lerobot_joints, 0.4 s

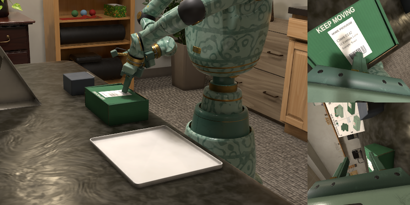R joints 29 49 -91 126 -25 -100 42, 386 -187 838, 97 -1 -24, -24 1 -97, 60. L joints 86 12 -116 87 80 -52 57, 474 -18 767, 18 -26 -95, -71 -70 6, 0. Torso joints 310. Base. Camera 1227 1575 1294, -46 -83 -31, -88 48 3
{"right_j1.pos": 29.3, "right_j2.pos": 49.3, "right_j3.pos": -90.6, "right_j4.pos": 125.9, "right_j5.pos": -25.2, "right_j6.pos": -100.0, "right_j7.pos": 42.4, "right_grip.pos": 54, "left_j1.pos": 85.7, "left_j2.pos": 11.7, "left_j3.pos": -116.2, "left_j4.pos": 87.0, "left_j5.pos": 80.5, "left_j6.pos": -52.4, "left_j7.pos": 56.8, "left_grip.pos": 0, "t1.pos": 309.7, "forward.pos": 0.0, "left.pos": 0.0, "turn_left.pos": 0.0}

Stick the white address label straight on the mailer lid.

{"right_j1.pos": 29.3, "right_j2.pos": 49.2, "right_j3.pos": -90.6, "right_j4.pos": 125.8, "right_j5.pos": -25.2, "right_j6.pos": -100.0, "right_j7.pos": 42.4, "right_grip.pos": 54, "left_j1.pos": 90.3, "left_j2.pos": 15.0, "left_j3.pos": -116.4, "left_j4.pos": 93.2, "left_j5.pos": 82.6, "left_j6.pos": -53.9, "left_j7.pos": 58.4, "left_grip.pos": 14, "t1.pos": 310.3, "forward.pos": 0.2, "left.pos": -0.1, "turn_left.pos": 0.0}
